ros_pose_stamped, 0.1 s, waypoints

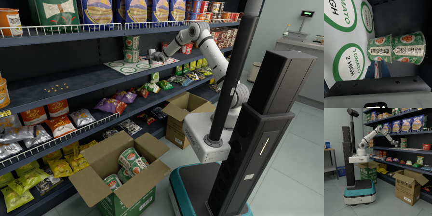R 820 327 907, 81 52 -26, 22 14 97, 16. Base. Camera -624 585 1330, 81 -25 -52, -25 -96 8
pose: {position: {x: 0.8203, y: 0.3274, z: 0.9073}, orientation: {x: 0.382, y: 0.695, z: 0.534, w: 0.292}}
gripper: {position: 0.0160}
base: {forward: 0.0000, left: 0.0000, turn_left: 0.000}

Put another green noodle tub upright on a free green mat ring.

pose: {position: {x: 0.7882, y: 0.3065, z: 0.9132}, orientation: {x: 0.380, y: 0.697, z: 0.532, w: 0.294}}
base: {forward: 0.0002, left: 0.0000, turn_left: -0.001}
